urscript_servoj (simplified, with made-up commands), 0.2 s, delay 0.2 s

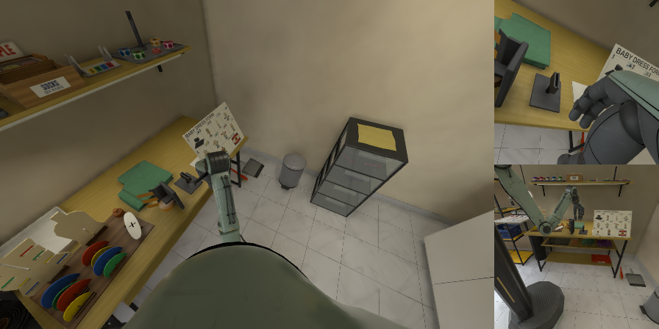R joints -3 16 125 14 -106 -14, 574 91 1046, -1 0 -100, 90 43 -1, 50, tips 19 22 148, 31 91 150, 8 91 150, -13 48 80. Torso joints 702. Base. Head -10 49. Camera 106 -13 1679, 64 -11 -76, -17 -99 0
servoj([-0.0522, 0.2802, 2.1794, 0.2411, -1.8515, -0.2492])
rq_move(144)
set_thumb([0.019, 0.022, 0.148])
set_index([0.031, 0.091, 0.150])
set_middle([0.008, 0.091, 0.150])
set_ring([-0.013, 0.048, 0.080])
set_torso([0.702])
set_base([0.000, 0.000, 0.0000])
set_head([-0.1733, 0.8595])

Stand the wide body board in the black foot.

servoj([-0.0483, 0.2800, 2.1742, 0.2447, -1.8472, -0.2515])
set_thumb([0.019, 0.021, 0.149])
set_index([0.031, 0.090, 0.150])
set_middle([0.009, 0.091, 0.150])
set_base([-0.040, -0.003, 0.1307])
